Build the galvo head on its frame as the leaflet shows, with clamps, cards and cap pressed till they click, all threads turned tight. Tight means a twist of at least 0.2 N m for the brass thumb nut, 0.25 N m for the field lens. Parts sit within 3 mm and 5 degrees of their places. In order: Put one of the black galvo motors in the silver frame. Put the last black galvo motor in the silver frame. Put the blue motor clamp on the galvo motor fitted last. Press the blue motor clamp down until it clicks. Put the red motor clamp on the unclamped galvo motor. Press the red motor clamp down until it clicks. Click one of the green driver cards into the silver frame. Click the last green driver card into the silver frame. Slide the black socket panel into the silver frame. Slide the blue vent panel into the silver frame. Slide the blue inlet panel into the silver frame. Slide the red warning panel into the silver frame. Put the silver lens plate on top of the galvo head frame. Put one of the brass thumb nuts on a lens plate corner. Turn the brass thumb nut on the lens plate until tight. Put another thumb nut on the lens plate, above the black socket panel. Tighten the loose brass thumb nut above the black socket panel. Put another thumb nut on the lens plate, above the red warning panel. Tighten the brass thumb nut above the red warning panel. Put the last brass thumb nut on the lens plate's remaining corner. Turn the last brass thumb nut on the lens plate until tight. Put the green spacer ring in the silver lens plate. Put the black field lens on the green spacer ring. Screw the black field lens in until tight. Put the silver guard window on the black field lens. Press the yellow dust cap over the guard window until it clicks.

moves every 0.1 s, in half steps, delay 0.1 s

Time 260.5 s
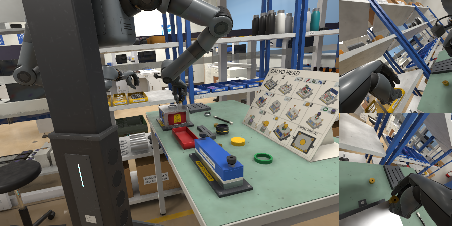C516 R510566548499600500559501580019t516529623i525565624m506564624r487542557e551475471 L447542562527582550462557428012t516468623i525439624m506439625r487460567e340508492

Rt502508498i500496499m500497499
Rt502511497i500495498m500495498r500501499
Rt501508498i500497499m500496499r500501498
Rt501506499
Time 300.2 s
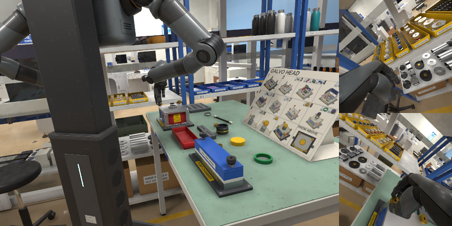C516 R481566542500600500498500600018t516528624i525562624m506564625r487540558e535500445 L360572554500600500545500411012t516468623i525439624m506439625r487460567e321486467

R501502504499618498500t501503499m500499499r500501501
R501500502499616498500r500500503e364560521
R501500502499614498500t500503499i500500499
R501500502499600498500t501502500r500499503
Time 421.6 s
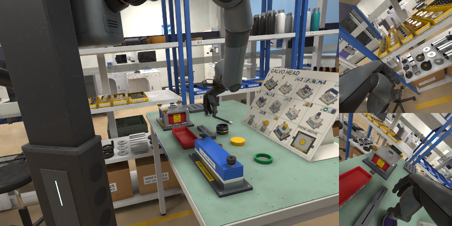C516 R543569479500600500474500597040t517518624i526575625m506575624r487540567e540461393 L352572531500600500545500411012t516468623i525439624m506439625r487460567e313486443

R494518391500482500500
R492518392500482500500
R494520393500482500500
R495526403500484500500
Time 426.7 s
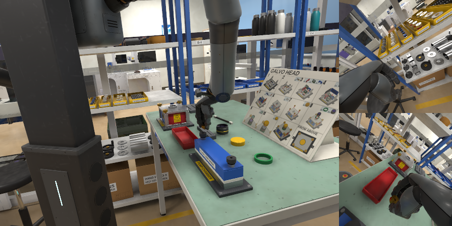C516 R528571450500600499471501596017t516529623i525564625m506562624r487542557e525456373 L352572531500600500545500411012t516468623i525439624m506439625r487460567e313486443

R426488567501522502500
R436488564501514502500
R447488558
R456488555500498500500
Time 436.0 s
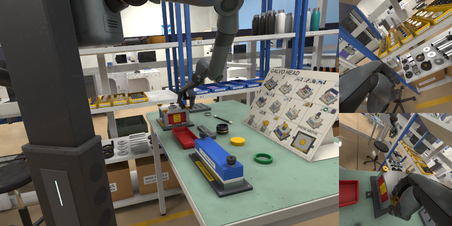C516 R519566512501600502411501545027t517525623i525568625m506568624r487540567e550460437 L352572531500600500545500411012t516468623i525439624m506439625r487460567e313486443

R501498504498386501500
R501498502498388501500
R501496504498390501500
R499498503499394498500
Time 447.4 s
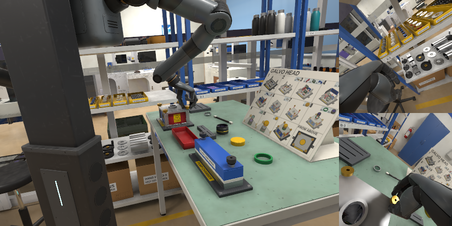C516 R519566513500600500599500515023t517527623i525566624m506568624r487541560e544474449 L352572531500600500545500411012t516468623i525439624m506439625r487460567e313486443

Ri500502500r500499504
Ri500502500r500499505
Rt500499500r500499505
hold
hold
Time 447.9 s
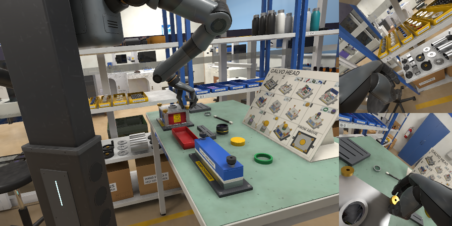C516 R519566513500600500599500515026t517526623i525568624m506569624r487540565e544474449 L352572531500600500545500411012t516468623i525439624m506439625r487460567e313486443

Rr500500501e498506494
Re494522481
R499500503e491534469
R500500500e487540466
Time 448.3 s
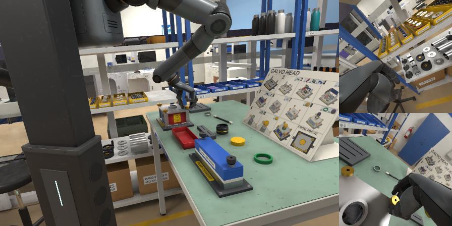C516 R519566513500600500599500515026t517525623i525568624m506569624r487540567e543476447 L352572531500600500545500411012t516468623i525439624m506439625r487460567e313486443

Re485540465
Re487532471
hold
hold
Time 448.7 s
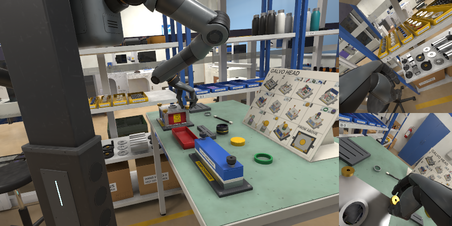C516 R519566513500600500599500515026t517525623i525568624m506569624r487540567e541484440 L352572531500600500545500411012t516468623i525439624m506439625r487460567e313486443

R500500500500498500500
R500500500500492500500
R499500498500476500500
R499500498500458500500
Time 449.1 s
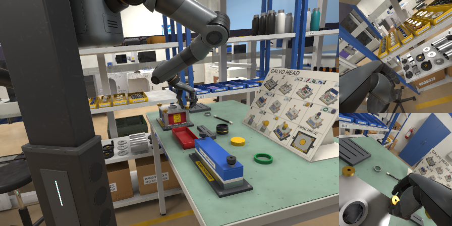C516 R519566513500600500599500517026t517525623i525568624m506569624r487540567e541484439 L352572531500600500545500411012t516468623i525439624m506439625r487460567e313486443

R499500498500428500500
R497500499500402500500
R497500499501390502500e532420461
R499500498501386502500
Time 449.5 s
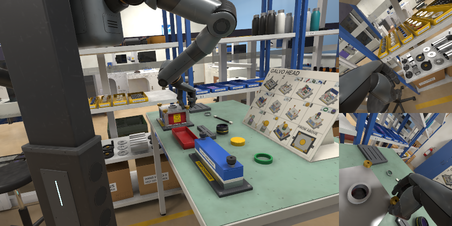C516 R518566513501600499578500562027t517525623i525568624m506569624r487540567e546475434 L352572531500600500545500411012t516468623i525439624m506439625r487460567e313486443

R501500497501384502500
R499500498501384502500
R501498497501384502500
R501498497501384502500
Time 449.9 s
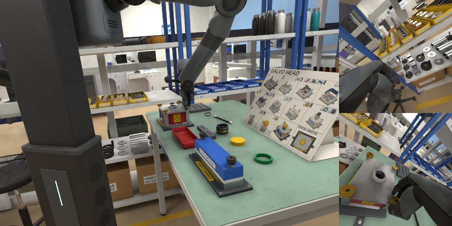C516 R518566513502600500505500600027t517525623i525568624m506569624r487540567e550461428 L352572531500600500545500411012t516468623i525439624m506439625r487460567e313486443

R502498499501386502500e504478547
R503498501501384502500
R504500499498384501500t499500500
R502500499498384501500
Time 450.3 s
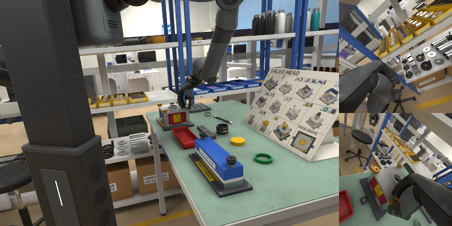C516 R518566512502600502428500570027t518525623i525568624m506569624r487540567e550456436 L352572531500600500545500411012t516468623i525439624m506439625r487460567e313486443

R503500501498384501500
R503498501498384501500
R503498503497384499500
R501498504497384499500
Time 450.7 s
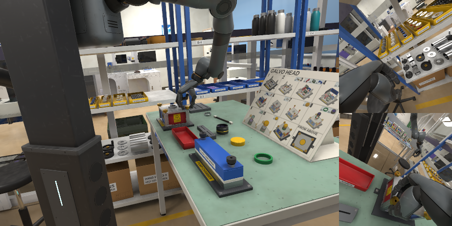C516 R519566512501600502400501491027t517525623i525568624m506569624r487540567e547460453 L352572531500600500545500411012t516468623i525439624m506439625r487460567e313486443

R501498504497386499500
R500498506500390500500
R499498504500414500500e468492560
R499498503499442498500
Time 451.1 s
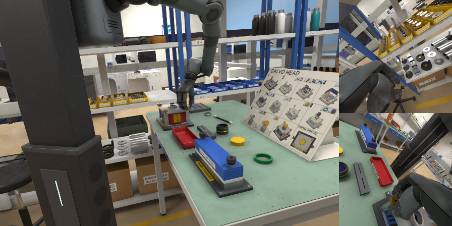C516 R519566512500600502439501421027t517525623i525568624m506569624r487540567e540462469 L352572531500600500545500411012t516468623i525439624m506439625r487460567e313486443

R501498502499470498500
hold
hold
hold
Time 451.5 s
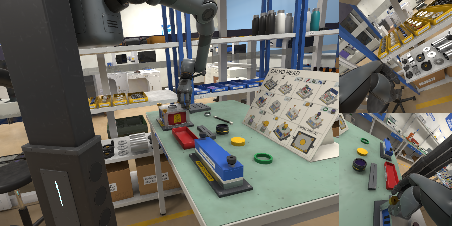C516 R519565513500600501463501407027t517525623i525568624m506569624r487540567e537460474 L352572531500600500545500411012t516468623i525439624m506439625r487460567e313486443

R499500503500504500500t500503500i500498500m500497500
R498500501500506500500t501505499m500498499
R500500500500508500500t502522493i499490497m500490496r500500498
R500500500500510500500t500499500i500497500m500497500r500501500
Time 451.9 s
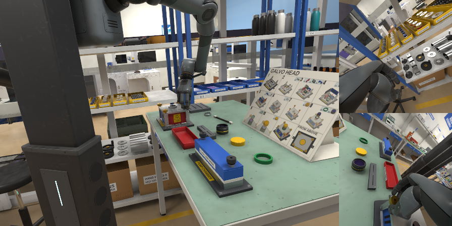C516 R519565513500600501461501408024t517527623i525567624m506567624r487540567e537460474 L352572531500600500545500411012t516468623i525439624m506439625r487460567e313486443

R499500498500522500500t502517495i499493498m500493498r500500499
R499500496500540500500t504533486i499485495m500486494r500500497
R499500496500568500500t506541479i498481492m500482491r500500497
R497500497500592500500t506537483i499484494m500484493r500500497
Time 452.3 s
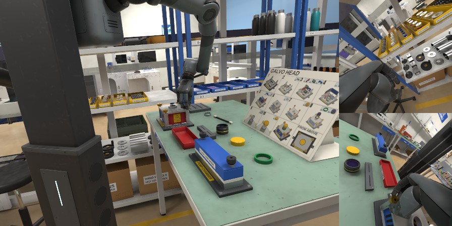C516 R519565513500600501446501416016t516530623i525563624m506563623r487540565e538461472 L352572531500600500545500411012t516468623i525439624m506439625r487460567e313486443

R494500495501606502500t506533485r500500497
R494500495501612502500t505529488i499487496m500487495
R493500498500612500500t505524491i499490497m500490496r500500497
R493500498500612500500t504517495i499493499m500493498r500500497
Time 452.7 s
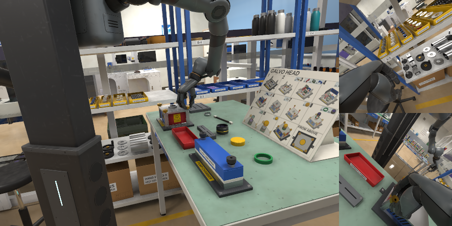C516 R519566513501600501403501474015t515531622i525563623m506563623r487540561e545461457 L353572531500600500545500411012t516468623i525439624m506439625r487460567e313486443

R494500500503612501500t504512497i500496499m500496499e521476420
R494500500503614501500t503509498i500498499m500497499r500501498
R494500500500614500500t503506499i500499500m500499500
R494500502500612500500t502505499i500500501r500501499
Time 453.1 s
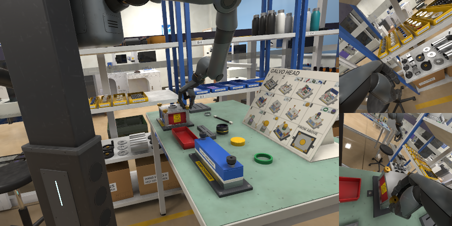C516 R519566513501600501411501545017t516530623i525563624m506563624r487540558e550457441 L353572531500600500545500411012t516468623i525439624m506439625r487460567e313486443

R494500502502612499500t502509498i500498500m500498499r500501499
R494500502502612499500t502511497r500501499
R495500504500612500500t502508498e493536477
R495500504500612500500t502509498i500497499m500497499
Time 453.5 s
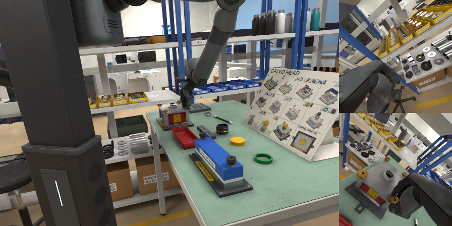C516 R519566513501600500482500598018t517529623i525563625m506563624r487542557e550458429 L352571531500600500545500411012t516468623i525439624m506439625r487460567e313486443

R495500506502612499500t503510498i500496499m500496499
R497500505502612499500t503512497i500495499m500495499e481568527
R497500503499610498500t503513497
R497500505499604498500t503511497i500496499
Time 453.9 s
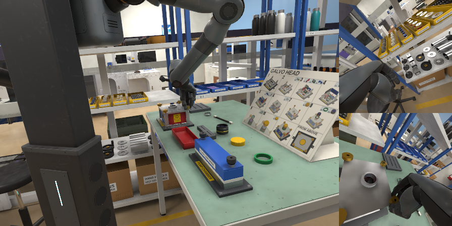C516 R519566513500600500552500586017t517529623i525563624m506563624r486542557e548469430 L352571531500600500545500411012t516468623i525439624m506439625r487460567e313486443

R497500503499582498500t502509498i500497499m500497499e471560536
R497500503499554498500t502507499i500498499
R497500503499528498500t502505499i500498499m500498499r500500501
Rt502504499r500500502
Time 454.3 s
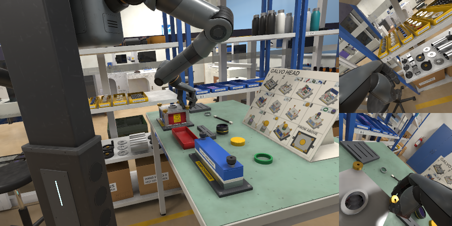C516 R519566513500600500595500532018t517529623i525564625m506564624r486542557e542481437 L352572531500600500545500411012t516468623i525439624m506439625r487460567e313486443

Ri500499500r500499503
Rt502505499i500498500
Rt501505499
R499500503501496502500t500502500i500499500m500499500r500501499
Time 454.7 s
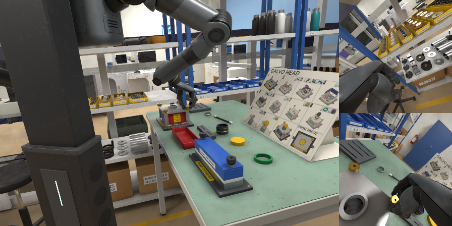C516 R519566513501600499596500527018t517529623i525564625m506564624r487542559e542483438 L352572531500600500545500411012t516468623i525439624m506439625r487460567e313486443

R499500503501492502500t500499500i500500499m500501500
R499500503500476500500t500498500i500501500m500501500
R499500503500456500500t500498500i500502500m500502500
R498500501500426500500t500497500i500503500m500502500e527446473
